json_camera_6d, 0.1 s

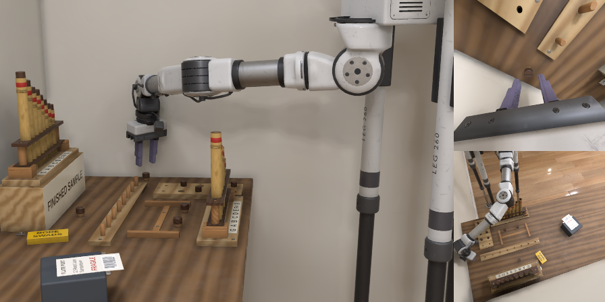R -238 27 1947, -8 93 35, -74 18 -64, 37. Base. Camera 1308, -1 -97 -24
{"arm": {"position": [-0.238, 0.027, 1.947], "rotation": [0.662, 0.312, -0.681, -0.745, 0.177, -0.644], "gripper": 0.037}, "base": [0.000, 0.000, 0.000]}

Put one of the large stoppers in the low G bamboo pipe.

{"arm": {"position": [-0.237, 0.031, 1.951], "rotation": [0.655, 0.314, -0.688, -0.751, 0.166, -0.640], "gripper": 0.037}, "base": [0.000, 0.000, -0.001]}
